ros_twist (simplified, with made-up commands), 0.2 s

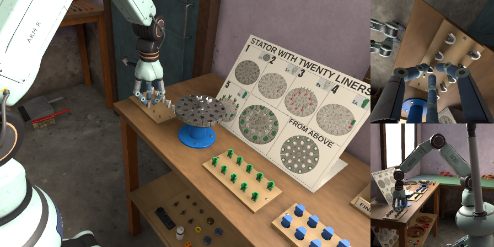R 433 213 43, 0 0 -100, 100 3 0, 20, tips 0 -18 147, 16 9 147, -15 9 147. Base. Camera 16 -510 568, 50 62 -60, 81 -59 7

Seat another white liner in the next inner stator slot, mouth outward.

twist: {linear: {x: 0.000, y: 0.000, z: -0.010}, angular: {x: 0.00, y: 0.00, z: 0.00}}
gripper: {position: 0.020}
thumb: {thumb_x: 0.000, thumb_y: 0.000, thumb_z: 0.000}
index: {index_x: 0.000, index_y: 0.000, index_z: 0.000}
middle: {middle_x: 0.000, middle_y: 0.000, middle_z: 0.000}
cmd_vel: {linear: {x: 0.000, y: 0.000}, angular: {z: 0.00}}
